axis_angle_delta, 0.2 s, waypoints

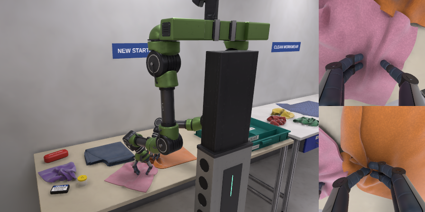R 419 75 33, 0 -1 -100, 42 -91 1, 0, tips 0 -12 144, 12 1 141, -12 2 142. L 325 218 20, 3 0 -100, -64 -77 -2, 39, tips 0 28 146, 12 -28 147, -12 -27 147. Base. Camera -817 774 815, 83 -49 -28, -51 -86 0

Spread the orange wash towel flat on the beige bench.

right position: 0.0 0.0 0.0; thumb: 0.0 3.0 -1.9; index: 0.0 -1.3 -0.7; middle: 0.0 -1.4 -0.7
left position: 0.0 0.0 -0.3; rotation: 0.99 0.04 0.14 0.1; gripper: 0.0; thumb: 0.0 -2.6 -1.0; index: 0.0 2.1 -0.7; middle: 0.0 2.1 -0.7
base: 0.0 0.0 0.0
